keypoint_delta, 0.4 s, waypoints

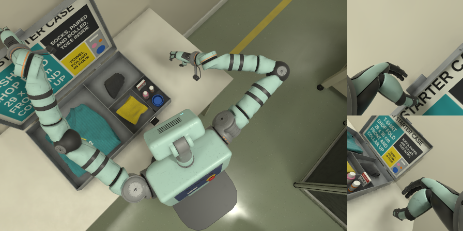R 13 1006 525, -30 94 17, -82 -34 46, 39, tips 13 13 104, 18 65 105, 3 65 106. L -539 688 437, -41 82 41, 59 57 -57, 53, tips 13 -7 105, 18 -73 106, 3 -72 105. Base. Camera 1220, 0 97 25, 100 0 0

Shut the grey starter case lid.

R500500500497498502504502498t500501500i500500500m500499500 L485508514494494506508510492t500494500i500507500m500508500 B500500500
